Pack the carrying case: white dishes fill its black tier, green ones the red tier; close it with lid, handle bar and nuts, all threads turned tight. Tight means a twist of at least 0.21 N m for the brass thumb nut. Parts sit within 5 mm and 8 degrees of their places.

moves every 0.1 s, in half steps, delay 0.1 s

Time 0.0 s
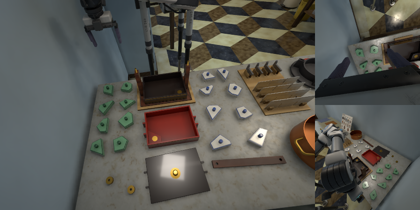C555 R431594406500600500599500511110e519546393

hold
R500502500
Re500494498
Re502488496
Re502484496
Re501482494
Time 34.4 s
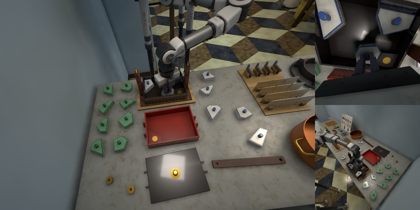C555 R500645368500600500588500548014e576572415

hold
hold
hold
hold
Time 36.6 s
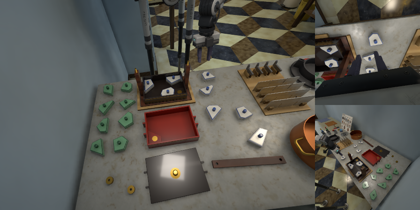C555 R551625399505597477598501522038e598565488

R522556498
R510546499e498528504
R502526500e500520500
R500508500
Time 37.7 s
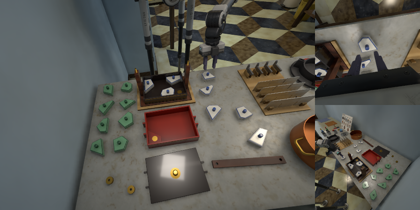C555 R558637399505596474598501519038e597573494

R500546498
R500538500500500498500
R500528500
R500520500
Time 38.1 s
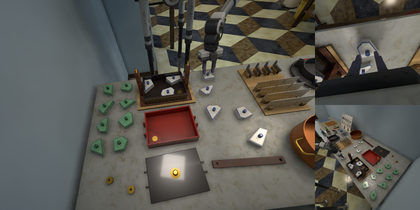C555 R558646399505596474598500519038e597577493

hold
hold
hold
R500500500500500500462
hold
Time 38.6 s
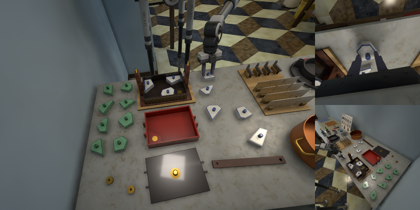C555 R558649399506596474598500519038e597578493

hold
hold
hold
hold
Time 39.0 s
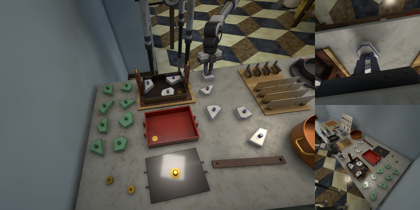C555 R558649399506596474598500519015e597578493

hold
hold
R500474500
R500444502500498500500
R500416502500494500500
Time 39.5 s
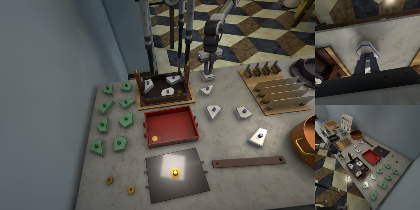C555 R558645399506596474598500519014e597577493

R500396500500486500500
R502382500500476500500e499444492
R500378500500466500500
R498376496500458502500
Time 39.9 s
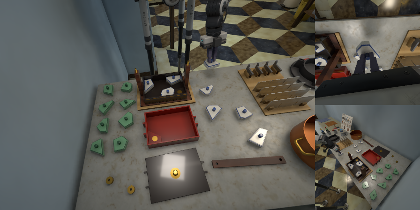C555 R558622399509596475595500532014e597566493

R491376487500452502500
R472392469500448500500
R450414451500446500500
R425450438500444500500
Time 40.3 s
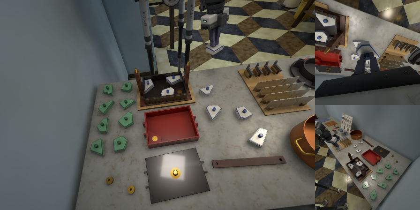C555 R556600396516596478580500560014e596549484

R406482436500442500500e470458340
R392498448500442500500e460476339
R383502461498444502500
R379500475498444500500e435480364
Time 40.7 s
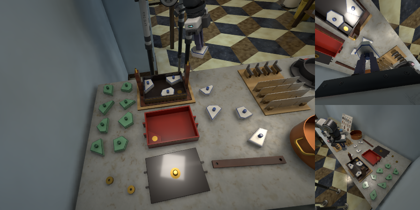C555 R534594383524596489544499590014e589537452

R380506487498446500500e434500374
R409546496500452502500
R448586500500456502500
R484608502498462502500
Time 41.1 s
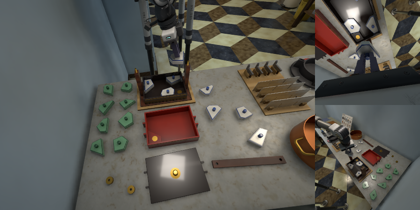C555 R512600380527596498508499600014e576535426

R506610503498468502500
R515598504500480502500
R514580502500492500500
R510562501
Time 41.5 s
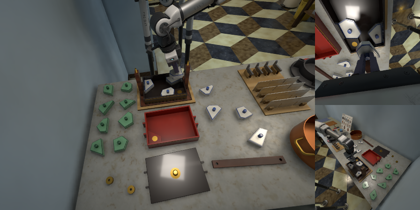C555 R513622381527596504489499599014e575544420

R506546501
R504526502
hold
hold
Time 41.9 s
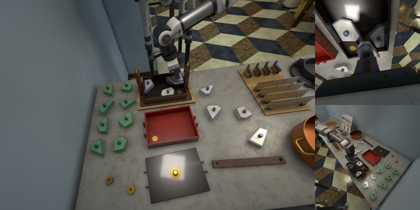C555 R514630381527596503489500599014e575549419

hold
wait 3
R500506500e502498496
R502512498e499498494
R502522498
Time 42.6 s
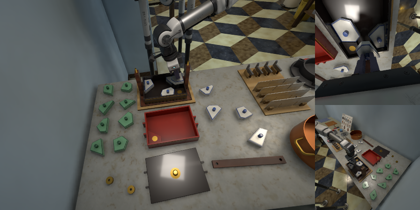C555 R514631381527596503489500599014e576549419

R502530500
R502532500
R502534500
R500532500
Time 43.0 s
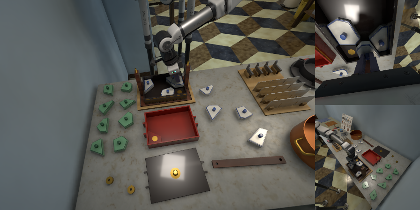C555 R515638381527596503489500599014e575551417

R500530500
R500522500
R500516500
R500508500
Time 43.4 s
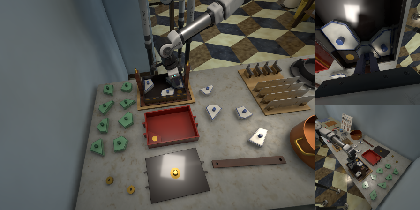C555 R515643381527596503489500599014e575555416

hold
hold
R502502500500498502510
R502502500500498502507
R502502500500500500500
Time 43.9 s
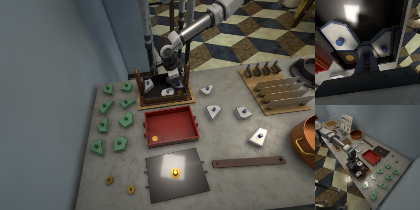C555 R515644381526596503488500599014e575555416

hold
hold
hold
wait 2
R500476500
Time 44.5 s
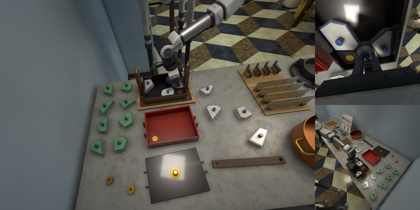C555 R515644381527596503488500599021e575555416

R500454496
R505446471498498504500
R512454440499494506505
R518472411499492510500
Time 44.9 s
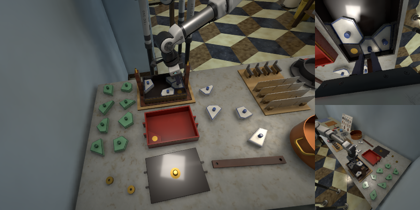C555 R516635376525597503487500599021e576551417

R523490397498490514512
R537498395498490516500
R554500402496488519505
R575500417496488519500
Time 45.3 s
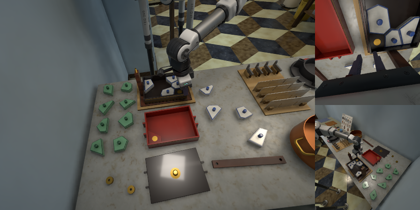C555 R522633355514599504480499598038e575554416

R591502434494488517500
R595502453494490515500
R593502470495492511500
R582508481497494506500
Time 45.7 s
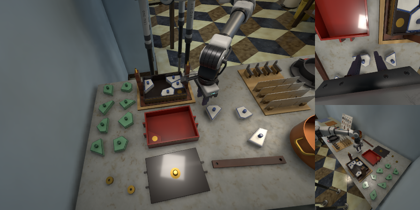C555 R541633343502600501472500596038e580559421

R567514489
R547522493
R528526495
R512518499
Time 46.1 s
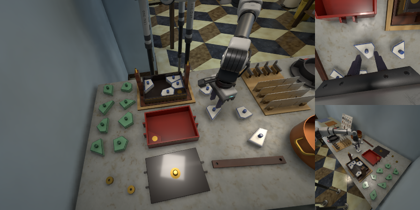C555 R554636341500600500470500595038e583562425

R504506500
hold
hold
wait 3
R500522498
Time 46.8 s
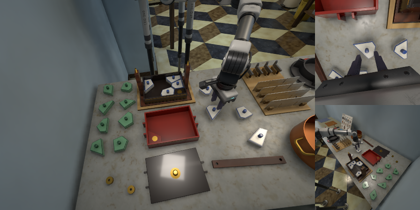C555 R555638341500600500470500595038e583563425

R500542496500500502500
R498548496
R498538498
R500526500
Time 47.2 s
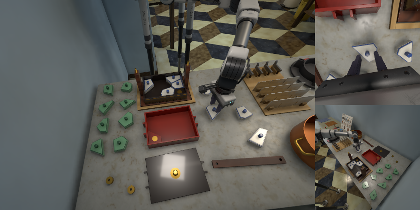C555 R555644340500600500470500595038e583567424

R500518500
R500510500
R500504500
hold
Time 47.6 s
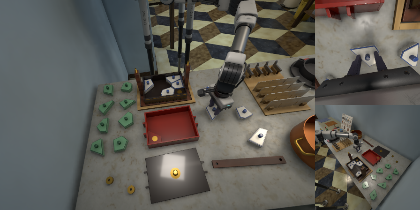C555 R554649340500600500470500595038e582569423

R500500500500500500462
hold
hold
hold
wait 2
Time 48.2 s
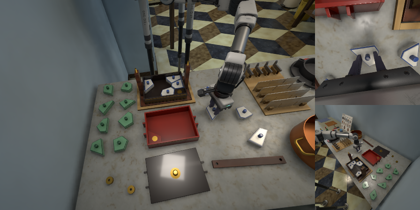C555 R554649340500600500470500595027e582569423

hold
hold
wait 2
R500476500e502494504
R498448502
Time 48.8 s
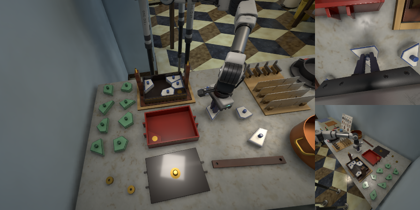C555 R554649340500600500470500595014e582569423

R485426510500510500500
R464418518500520500500
R433430531500530500500
R410452544500540500500
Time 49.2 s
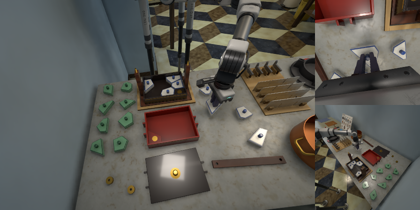C555 R551635342499600500477500597014e583562425

R397474552500546500500
R391486554500550500500
R389494554502552500500
R389498554502554500500
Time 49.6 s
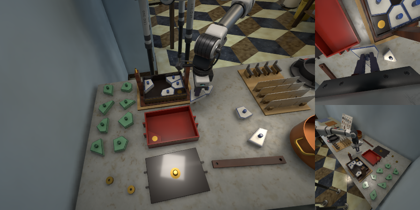C555 R530628352500600499509501600014e583557425

R391500554500552500500
R391502554500548500500
R397502552500542502500
R403502547500534502500
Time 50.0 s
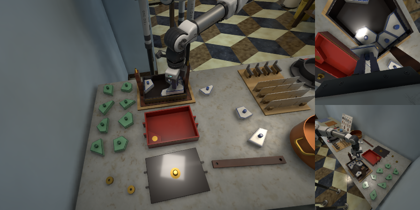C555 R510628362500600500542500591014e577556418

R418504539500522500500
R431506532500512500500
R448512524502506502500e473514473
R464514518e480516480
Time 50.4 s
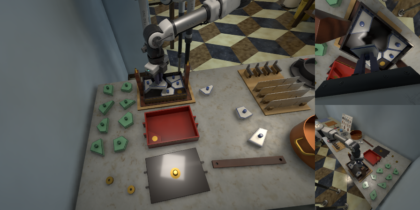C555 R488629372500600499561500579014e569556410

R481510510500500500500e489508489
R492502503
hold
hold
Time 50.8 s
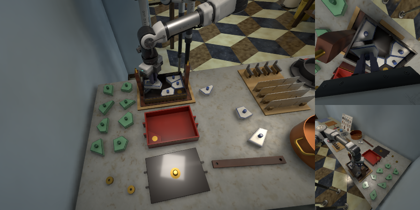C555 R483631374500600500562500579014e566558407

hold
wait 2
R500508500
R500518500
R498526500
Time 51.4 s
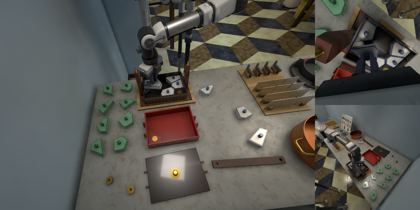C555 R483632374500600500562500579014e566559407

R498528500
R498532500
R498536500
R498534500
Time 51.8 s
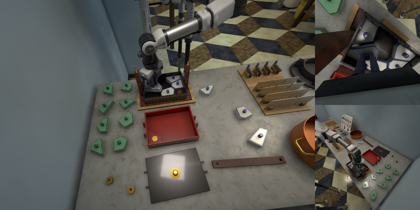C555 R483639374500600500562500579014e566562406

R498528500
R500520498
R500516500
R500508500
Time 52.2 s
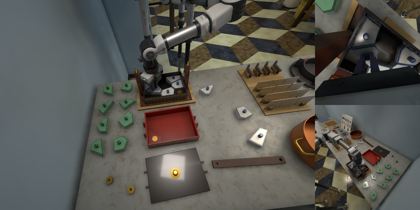C555 R483644374500600500562500579014e565565405

hold
hold
R500504500500500500510
R500504500500500500507
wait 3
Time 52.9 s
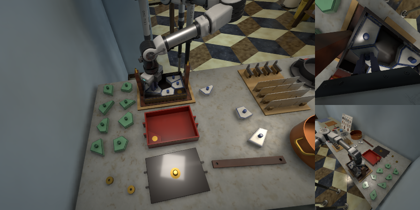C555 R483645374500600500562500579016e565565405

hold
hold
hold
R500474500
R508450497500502500500
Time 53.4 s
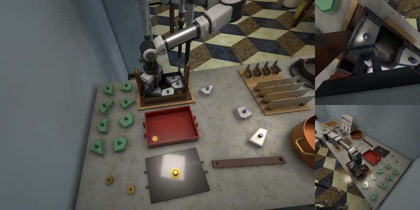C555 R483645374500600500562500579021e565565405

R536442478500512500500
R568452456500524500505
R596472443500538500500
R610490442500548500511
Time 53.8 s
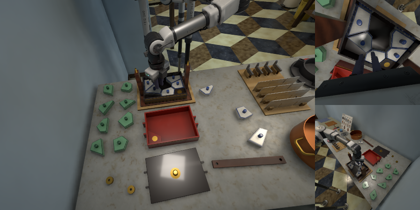C555 R493634368500600500571500570021e570560409

R620498455500550500500
R626500472498546500506
R628500494498534498500
R626500514500520498500
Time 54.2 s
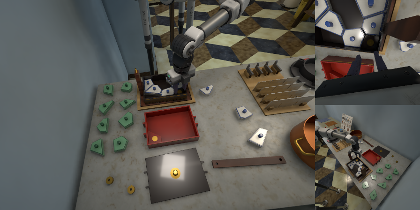C555 R519633360499600500590501543038e580560421

R620500531
R609502544e546502591
R591508544
R573514538
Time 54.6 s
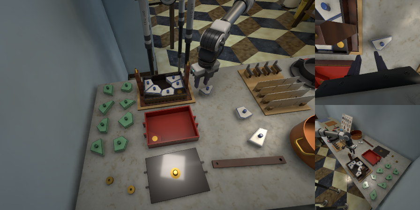C555 R543633367499600500593501537038e591559440

R551522527
R532526517
R515518508
hold
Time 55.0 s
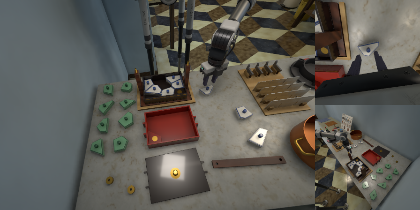C555 R553638373499600500593500537038e595561450

hold
R500500500
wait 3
R500522500
R500542500
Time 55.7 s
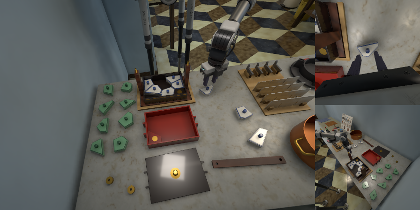C555 R553638373500600500593500537038e595561451

R500546500
R500536500
R498526500
R498520500
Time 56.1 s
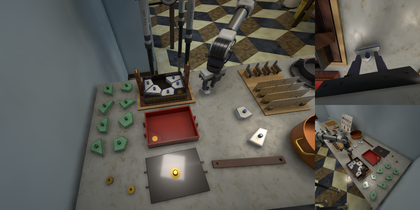C555 R553647373500600500593500537038e595566450

R500510500
hold
hold
R500500500500500500462
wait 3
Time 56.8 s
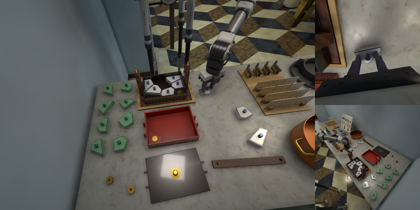C555 R553649373500600500593500537038e595567449

hold
hold
hold
hold
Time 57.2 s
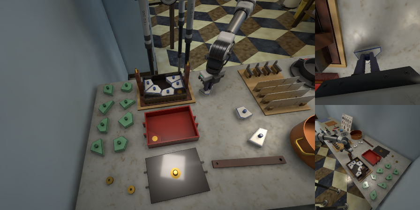C555 R553649373500600500593500537014e595567449

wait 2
R500474500
R498444498
R485418492500502500500
R466410484500506500500
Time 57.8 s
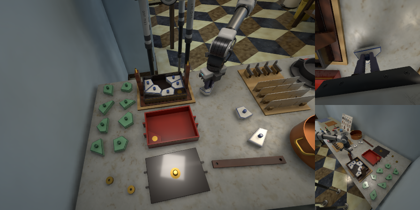C555 R553644373500600500593500538014e595564450

R436428465500510500500
R408454450500510500500
R389480446500512500500
R383494457500514500500e452506407
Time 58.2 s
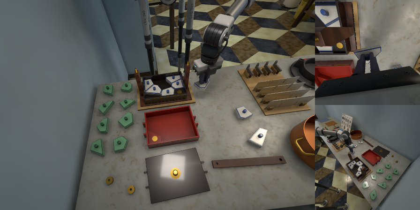C555 R540629366500600500595500532014e591557439

R379500479500514500500e451510417
R378500505498514500500
R386500539498514500500
R397500568500512500500
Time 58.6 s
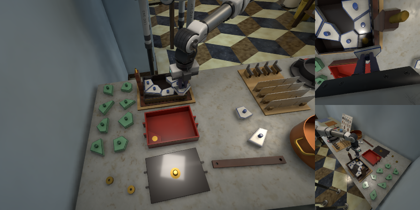C555 R515628361500600500597500522014e580557422

R415500586500510502500
R430500592500510502500
R447502584
R458506571502504500500
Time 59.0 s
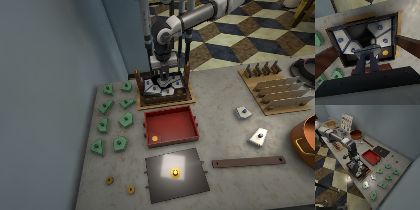C555 R497628375500600499599500515014e576556417

R469514552
R478518537
R488512519
hold
